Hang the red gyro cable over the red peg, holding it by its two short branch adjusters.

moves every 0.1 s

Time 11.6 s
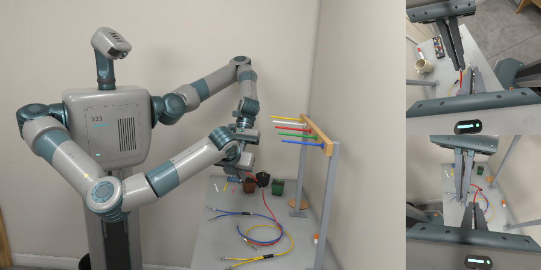C517 R534606491530570564590500457006e438591424 L527606498477582447408500539006e538520613

R511432495503506498500e510452493 L522432503499477500500
R509432501503504498500e510449495 L521433507499476500500
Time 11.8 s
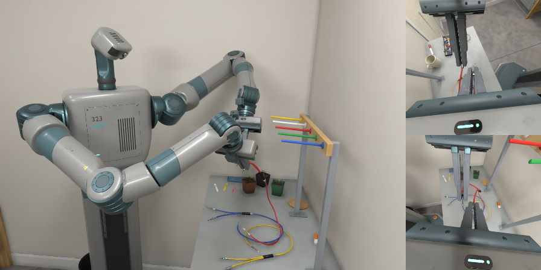C517 R536595490533569564589500454006e440584423 L530595498484581444404500527006e531514617

R508433506503503498500e508446496 L520434511499475500500
R507434509503503497500e508446498 L520435513500475500500
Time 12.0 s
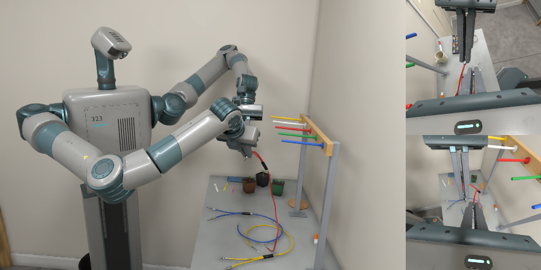C517 R538584491535568565588500452006e441575422 L534584500493581442401500513006e523508620

R507434510503502497500e506443500 L520435514500475500500e453469513
R507434509504503497500e506447503 L519435514500476500500e465483512
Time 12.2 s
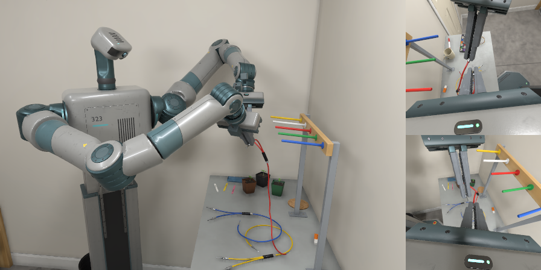C517 R539573492537566565587500451006e442565422 L538573502501581442400500499006e515502622

R508433508504505497500e503445504 L518434513499477500500e479498513
R509432506505508497500e500447503 L518432510499479500500e495508510
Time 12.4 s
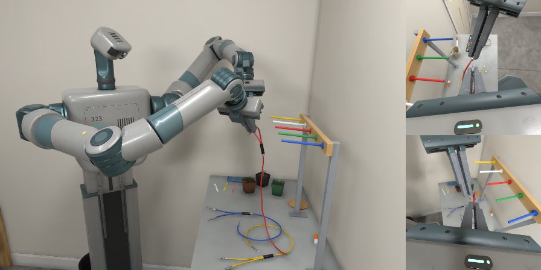C517 R540562493539564566586500449006e443556422 L541562504509581442401500485006e509501625

R511430505505511496500 L517431508499482500500e504507503
R512429502506515495500 L516429505499485499500e505499496
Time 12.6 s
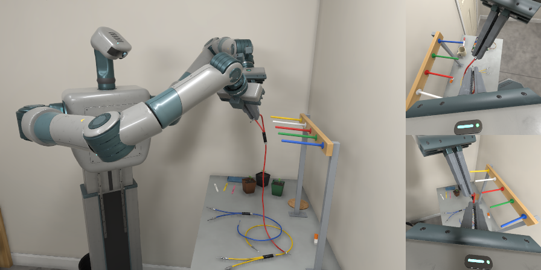C517 R543551495543562565583500445006e442547423 L544551506515581443403500474006e509502626

R513428499506518494500 L514428503498487499500e506493491
R515429498507519493500 L515429501497488499500e506489488
